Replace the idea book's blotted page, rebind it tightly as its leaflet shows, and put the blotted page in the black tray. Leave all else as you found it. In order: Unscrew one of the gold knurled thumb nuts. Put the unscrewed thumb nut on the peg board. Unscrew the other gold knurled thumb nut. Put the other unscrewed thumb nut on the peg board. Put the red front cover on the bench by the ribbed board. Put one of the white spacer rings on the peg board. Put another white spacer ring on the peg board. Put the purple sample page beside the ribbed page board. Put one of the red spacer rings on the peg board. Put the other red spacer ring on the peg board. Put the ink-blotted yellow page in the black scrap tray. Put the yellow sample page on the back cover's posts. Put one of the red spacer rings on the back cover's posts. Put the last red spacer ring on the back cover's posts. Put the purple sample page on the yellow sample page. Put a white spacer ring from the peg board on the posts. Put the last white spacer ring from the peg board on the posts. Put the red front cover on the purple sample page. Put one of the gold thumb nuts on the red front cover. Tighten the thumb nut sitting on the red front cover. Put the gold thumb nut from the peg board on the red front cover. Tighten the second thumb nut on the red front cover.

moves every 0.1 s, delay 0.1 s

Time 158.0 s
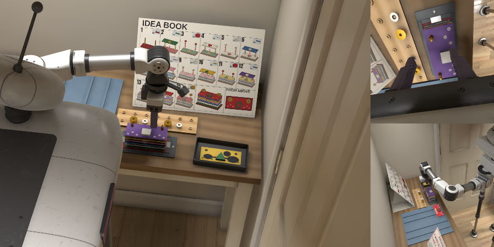C544 R498838601500600500490500400055e410788587

R538515527
R531527523
R523534517
R513534510
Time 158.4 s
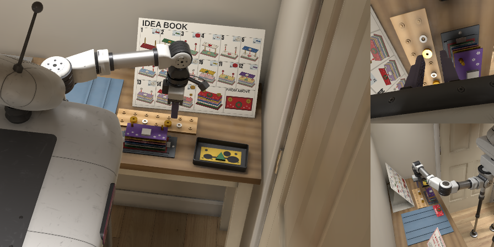C544 R513843612499600499490499400029e427791589

R506526504
R501514501501500499500
hold
hold
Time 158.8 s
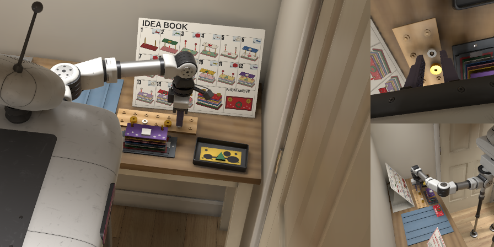C544 R517853615500600500490499400029e430796590

R500500500
R500502500
R500508501
R500513501
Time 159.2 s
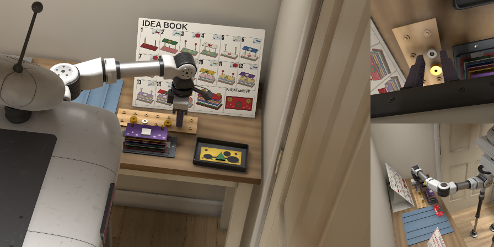C544 R517854615500600500490500400029e430796590

R500513500
R500510500
hold
hold
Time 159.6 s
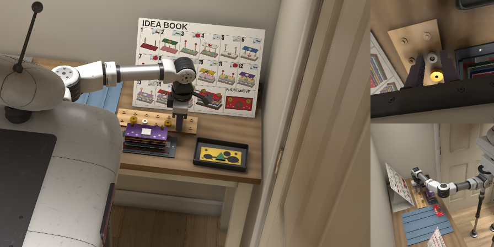C544 R517859615500600500490500400029e430798590

R500500500500500500482
hold
hold
hold
hold
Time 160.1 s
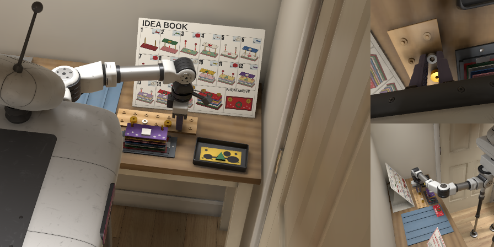C544 R517859615500600500490500400017e430799590

hold
R500499500500500500493
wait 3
R500493500
R500484499
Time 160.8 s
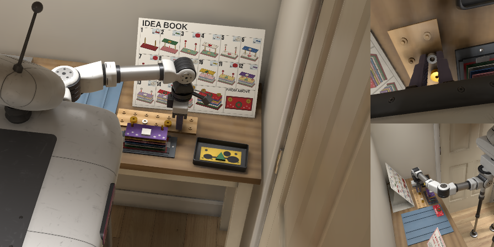C544 R517859615500600500490500400017e430799590

R497474496
R493470492
R487468485
R481469477
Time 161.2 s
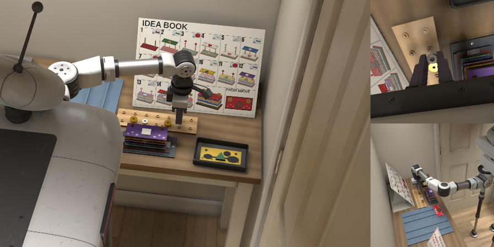C544 R516850613500600500490500400017e428794590

R476473472e474489498
R475479471
R478487475
R484495481
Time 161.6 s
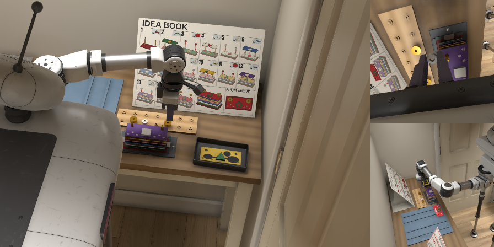C544 R507839603500600501490501400017e418789589

R491504489
R497510495
R500513499
R500512500
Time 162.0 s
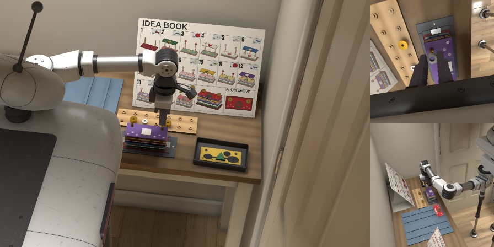C544 R503839598500600500490500400017e413789588

R500509500
R500507501
hold
hold
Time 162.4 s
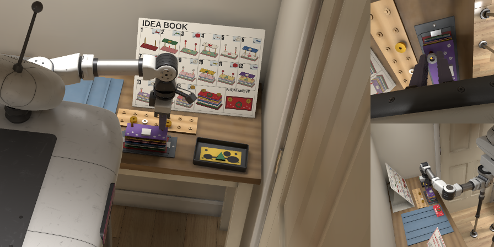C544 R503843598500600500490500400017e413790588

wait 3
R500501500
hold
R500502500
R500503500
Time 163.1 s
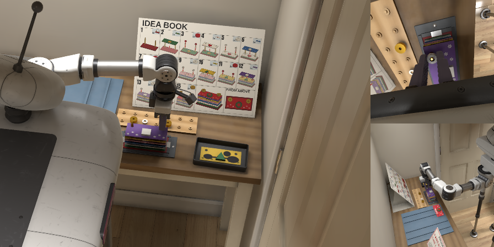C544 R503843598500600500490500400017e413791588

R500505500
R500505500
R500505500
R500498500
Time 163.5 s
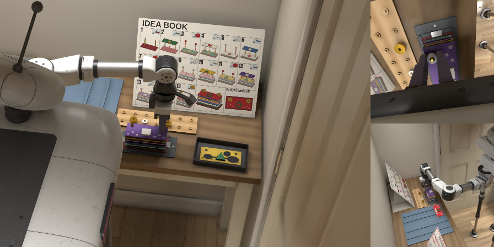C544 R503845598500600500490500400017e413791588

hold
hold
hold
hold
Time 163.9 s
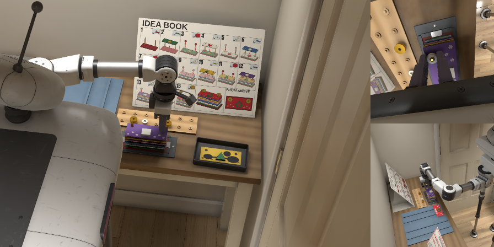C544 R503844598500600500490500400017e413791588

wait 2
R500499500
hold
R501499500
R501501500
R500504500
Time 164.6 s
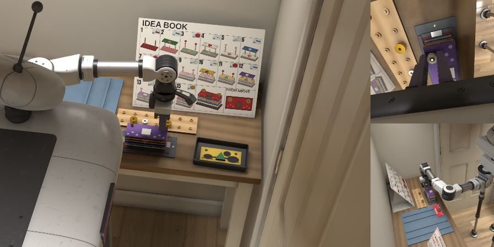C544 R503844598500600500490500400017e413791588

R500506500
R500500500
hold
hold
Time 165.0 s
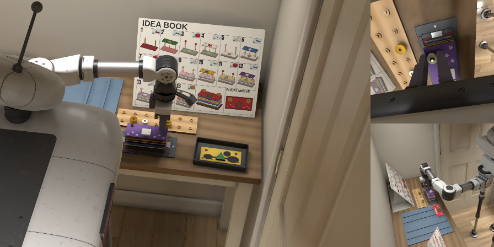C544 R503844598500600500490500400017e413791588

hold
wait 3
R500499500
hold
R499499500
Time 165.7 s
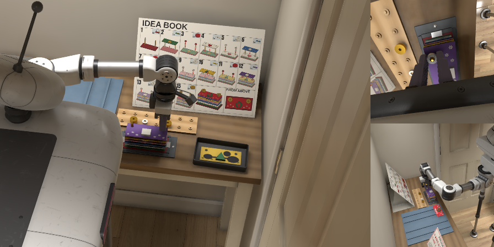C544 R503844598500600500490500400017e413791588

R499501499
R499502499
R500504500
R500504501
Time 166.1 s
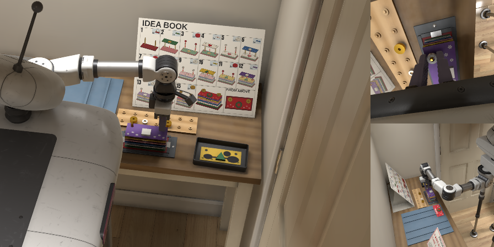C544 R503844597500600500490500400017e413791588

R500500500
hold
hold
hold
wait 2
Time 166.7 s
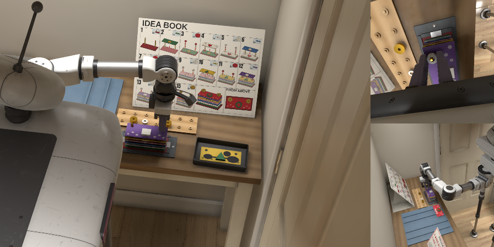C544 R503844597500600500490500400017e413791588

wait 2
R500499501
hold
R501499501
R501502501
R500505500
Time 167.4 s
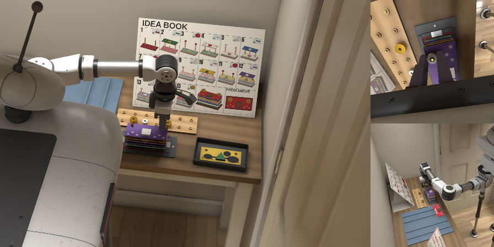C544 R503844598500600500490500400017e413791588

R500506500
R500499500
hold
hold
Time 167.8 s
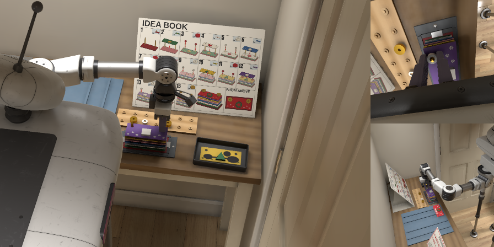C544 R503845598500600500490500400017e413791588

hold
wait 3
R500501500
R501502500
hold
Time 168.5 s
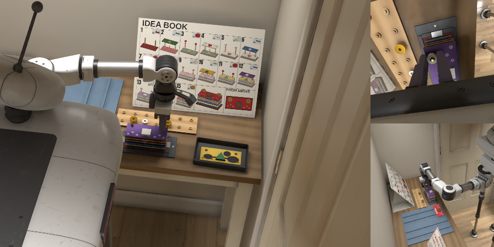C544 R503845598500600500490500400017e413791588

R501501500
R501502500
hold
R501501500
hold
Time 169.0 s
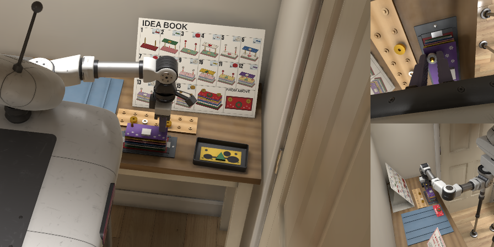C544 R503845598500600500490500400017e413791589

hold
R501501500
hold
hold
R501501500
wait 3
R500501500
R500502500
R500503500
R501503500
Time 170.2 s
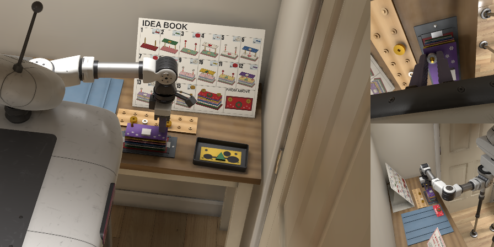C544 R503846598500600500490500400017e413792589

hold
R501501500
hold
hold
R500501500500500500511
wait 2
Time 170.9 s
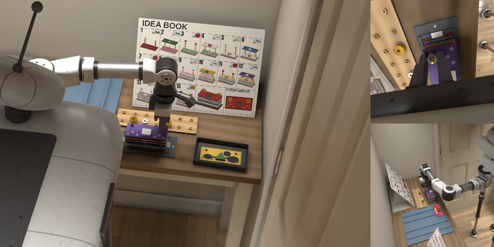C544 R503847598500600500490500400017e413792589

R501500500
hold
hold
R500493500
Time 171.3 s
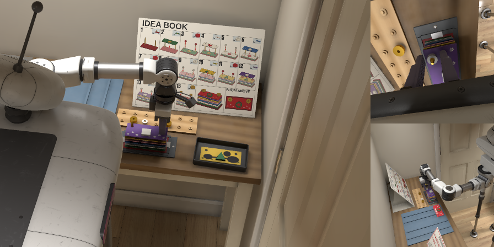C544 R503847598500600500490500400028e413792589

R500483500
R495478506
R488484516
R480494528
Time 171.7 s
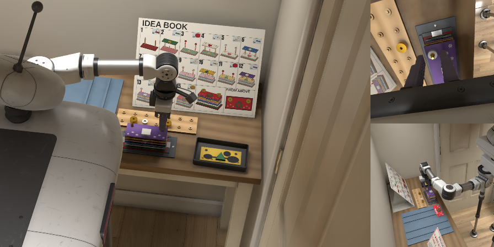C544 R502841598500600500490500400028e413789588

R475503536
R474514536
R477525531
R484531522
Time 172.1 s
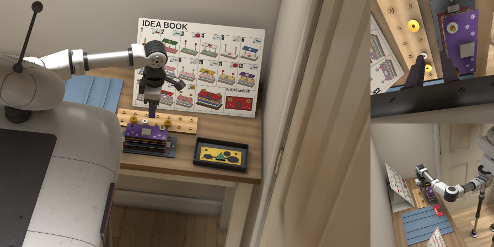C544 R493842611500600500490500400028e407790587

R491530512
R497521504
R499510501
hold
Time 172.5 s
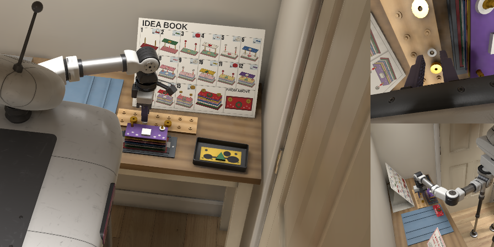C544 R488853617500600500490500400028e404796587

R500500500
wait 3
R500500499
hold
hold
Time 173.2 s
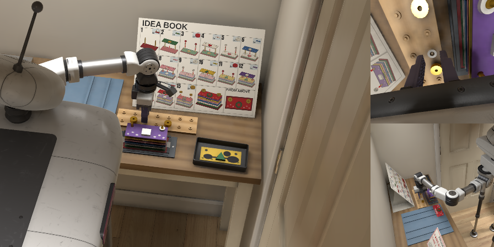C544 R488854617500600500490500400028e404796587

hold
R500506500
R500512501
R500514501
R500510501
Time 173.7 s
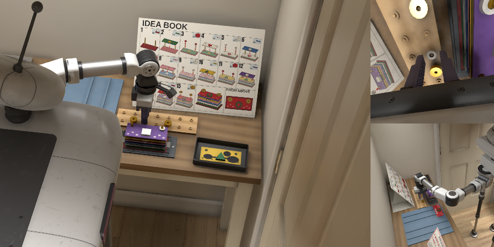C544 R488856617500600500490500400028e404797587

R500505500
hold
hold
R500500500500500500483
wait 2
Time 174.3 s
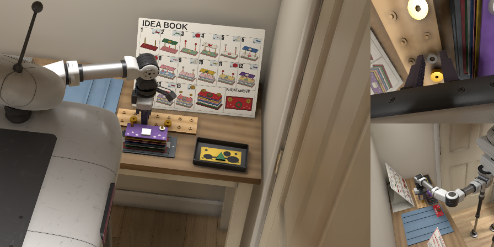C544 R488859617500600500490500400028e404799587

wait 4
R500500500500500500493
hold
hold
R500492500
